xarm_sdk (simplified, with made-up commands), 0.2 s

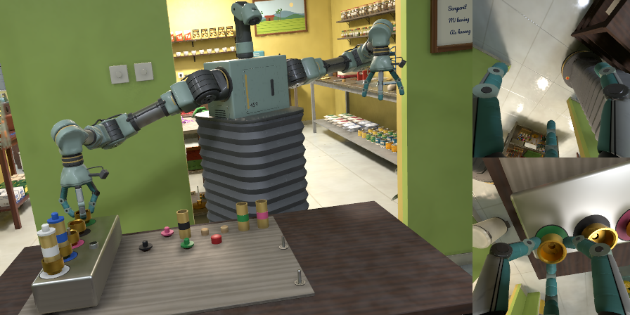R 64 -705 131, 0 0 -100, 29 -96 0, 42, tips 0 -28 146, 25 15 146, -25 15 146. L 304 439 338, 0 0 -100, 53 -85 0, 142, tips 0 82 147, 71 -41 147, -71 -41 147. Base. Camera 1388 -1049 561, -80 56 -23, 59 80 -10
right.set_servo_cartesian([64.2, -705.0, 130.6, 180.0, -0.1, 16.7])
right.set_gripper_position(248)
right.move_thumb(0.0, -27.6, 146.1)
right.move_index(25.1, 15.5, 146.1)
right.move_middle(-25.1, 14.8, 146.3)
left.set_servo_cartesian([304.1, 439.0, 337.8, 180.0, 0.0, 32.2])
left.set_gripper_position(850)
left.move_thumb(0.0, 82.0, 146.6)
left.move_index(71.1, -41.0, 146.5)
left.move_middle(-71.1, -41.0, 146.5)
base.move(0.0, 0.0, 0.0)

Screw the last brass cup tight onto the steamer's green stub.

right.set_servo_cartesian([63.2, -704.5, 129.4, 180.0, -0.1, 47.2])
right.set_gripper_position(275)
right.move_thumb(0.0, -30.6, 146.1)
right.move_index(28.1, 16.5, 146.1)
right.move_middle(-27.1, 16.8, 146.3)
left.set_servo_cartesian([304.2, 438.8, 337.8, 180.0, 0.0, 32.2])
base.move(-0.1, 0.0, 0.0)
